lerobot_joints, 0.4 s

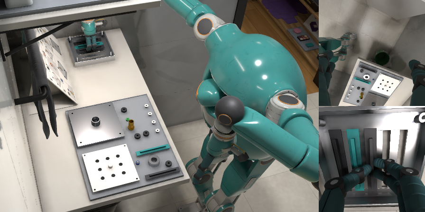R joints 56 97 -63 74 -74 72 84, 396 -627 31, -1 0 -100, 7 100 0, 2, tips 0 -9 145, 12 10 146, -12 9 146. L joints 112 96 -64 115 -58 110 67, 339 320 319, -1 0 -100, 96 26 -1, 126, tips 0 75 145, 12 -74 147, -12 -74 147. Torso joints 467. Base. Camera 849 885 1350, -33 -59 -74, -90 42 6
{"right_j1.pos": 55.7, "right_j2.pos": 97.5, "right_j3.pos": -63.4, "right_j4.pos": 74.2, "right_j5.pos": -74.1, "right_j6.pos": 72.4, "right_j7.pos": 84.4, "right_grip.pos": 1, "right_thumb_x.pos": 0.0, "right_thumb_y.pos": -9.4, "right_thumb_z.pos": 145.0, "right_index_x.pos": 11.5, "right_index_y.pos": 9.6, "right_index_z.pos": 145.9, "right_middle_x.pos": -11.5, "right_middle_y.pos": 9.1, "right_middle_z.pos": 146.3, "left_j1.pos": 112.2, "left_j2.pos": 95.7, "left_j3.pos": -63.6, "left_j4.pos": 114.6, "left_j5.pos": -58.0, "left_j6.pos": 109.7, "left_j7.pos": 66.5, "left_grip.pos": 100, "left_thumb_x.pos": 0.0, "left_thumb_y.pos": 75.1, "left_thumb_z.pos": 145.4, "left_index_x.pos": 11.5, "left_index_y.pos": -74.0, "left_index_z.pos": 146.6, "left_middle_x.pos": -11.5, "left_middle_y.pos": -74.0, "left_middle_z.pos": 146.6, "t1.pos": 467.1, "forward.pos": 0.0, "left.pos": 0.0, "turn_left.pos": 0.0}

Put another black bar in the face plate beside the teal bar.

{"right_j1.pos": 56.3, "right_j2.pos": 98.2, "right_j3.pos": -63.0, "right_j4.pos": 74.5, "right_j5.pos": -74.0, "right_j6.pos": 73.6, "right_j7.pos": 84.2, "right_grip.pos": 7, "right_thumb_x.pos": 0.0, "right_thumb_y.pos": -13.8, "right_thumb_z.pos": 144.5, "right_index_x.pos": 11.5, "right_index_y.pos": 13.1, "right_index_z.pos": 146.3, "right_middle_x.pos": -11.5, "right_middle_y.pos": 12.5, "right_middle_z.pos": 146.7, "left_j1.pos": 112.2, "left_j2.pos": 95.8, "left_j3.pos": -63.6, "left_j4.pos": 114.6, "left_j5.pos": -58.0, "left_j6.pos": 109.7, "left_j7.pos": 66.5, "left_grip.pos": 100, "left_thumb_x.pos": 0.0, "left_thumb_y.pos": 75.1, "left_thumb_z.pos": 145.4, "left_index_x.pos": 11.5, "left_index_y.pos": -74.0, "left_index_z.pos": 146.6, "left_middle_x.pos": -11.5, "left_middle_y.pos": -74.0, "left_middle_z.pos": 146.6, "t1.pos": 467.1, "forward.pos": -0.2, "left.pos": -0.2, "turn_left.pos": 0.0}
